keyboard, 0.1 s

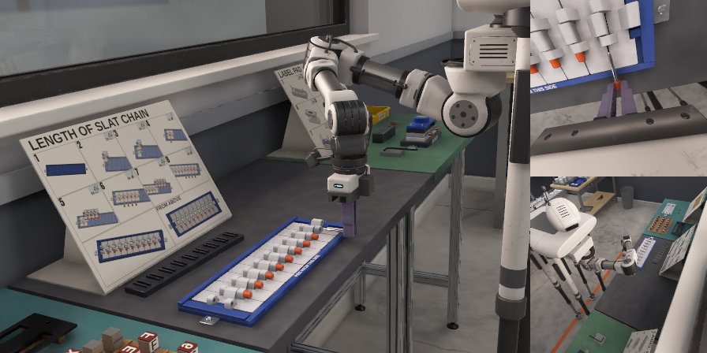R 145 449 1153, 1 100 0, 47 0 88, 10. Base. Camera 477, -1 28 96, 100 5 0

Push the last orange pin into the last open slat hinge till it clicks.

> a2 f1 w1 x9
